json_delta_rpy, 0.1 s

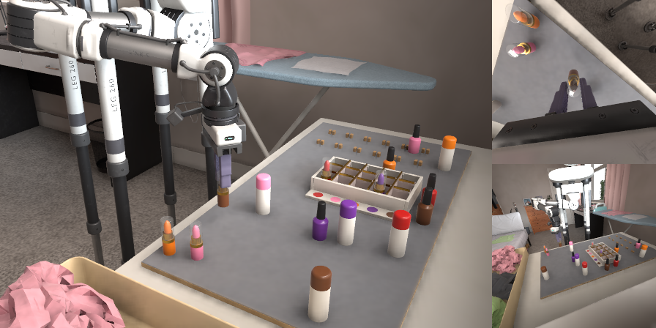R 569 -140 119, 0 1 -100, -93 38 0, 23. Base. Camera 1224 -638 540, -69 59 -43, 65 76 0

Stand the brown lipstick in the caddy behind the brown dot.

{"arm": {"position": {"x": 8.6, "y": 13.4, "z": 15.2}, "rotation": {"roll": -0.1, "pitch": 0.0, "yaw": -0.3}, "grip": 0.16}}
